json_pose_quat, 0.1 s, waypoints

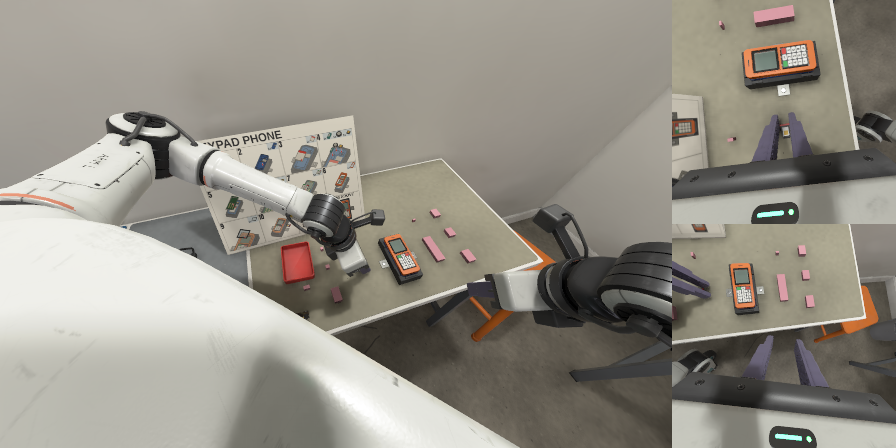R 422 -140 141, 37 11 -92, 49 -87 9, 40. L 418 107 21, 28 -26 -93, -69 -72 0, 18. Base. Head 28 52. Camera 136 36 557, 54 29 -79, 48 -88 0
{"right": {"position": [0.422, -0.140, 0.141], "rotation": [0.005, -0.946, -0.259, -0.195], "gripper": 0.040}, "left": {"position": [0.418, 0.107, 0.021], "rotation": [0.072, 0.911, -0.364, 0.180], "gripper": 0.018}, "base": [0.000, 0.000, 0.000], "head": [0.497, 0.908]}

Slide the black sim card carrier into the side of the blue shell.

{"right": {"position": [0.423, -0.139, 0.141], "rotation": [0.007, -0.944, -0.266, -0.193]}, "left": {"position": [0.425, 0.100, 0.049], "rotation": [0.070, 0.912, -0.365, 0.175], "gripper": 0.016}, "head": [0.491, 0.907]}
